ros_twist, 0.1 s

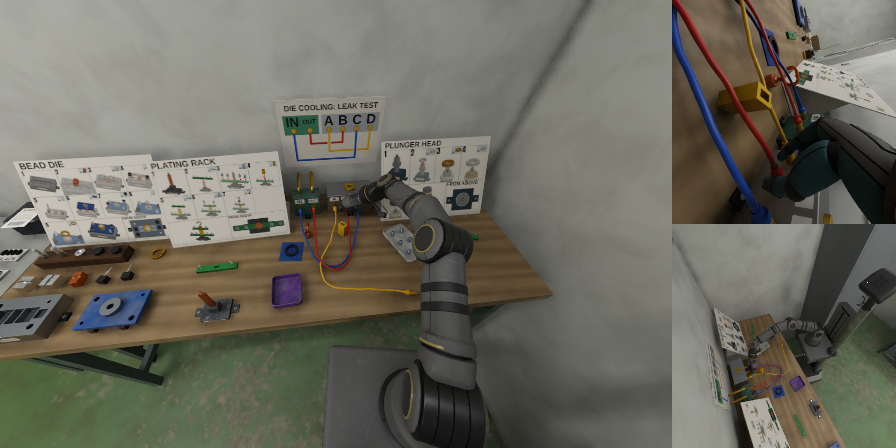R 655 160 56, 46 15 -87, -17 98 7, 14, tips 12 21 104, 13 57 105, 6 37 61. Base. Head 3 47. Camera 19 164 660, 68 4 -74, 6 -100 0

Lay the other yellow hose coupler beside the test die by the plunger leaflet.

twist: {linear: {x: -0.009, y: -0.003, z: 0.007}, angular: {x: 0.00, y: 0.00, z: 0.00}}
gripper: {position: 0.013}
thumb: {thumb_x: 0.000, thumb_y: 0.000, thumb_z: 0.000}
index: {index_x: 0.000, index_y: 0.000, index_z: 0.000}
middle: {middle_x: 0.000, middle_y: 0.000, middle_z: 0.000}
cmd_vel: {linear: {x: 0.000, y: 0.000}, angular: {z: 0.00}}
head: {pan: 0.00, tilt: 0.00}
